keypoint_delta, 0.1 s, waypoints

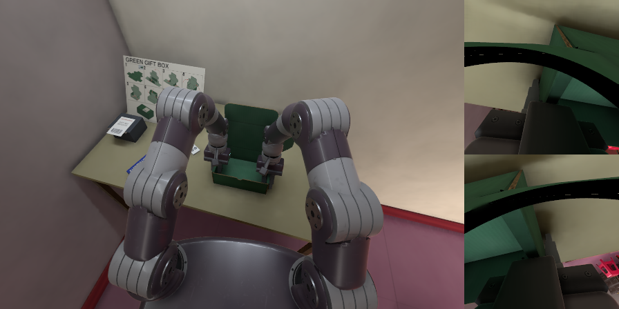R 141 686 370, 0 95 -31, 97 -8 -24, 17. L -64 689 428, -7 97 -23, 98 1 -22, 14. Base. Head 6 53. Camera 710, 0 80 60, 100 0 0

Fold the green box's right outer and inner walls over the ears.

R499501501489501498514498492 L500501499516500496484499503 B500500499 E498500
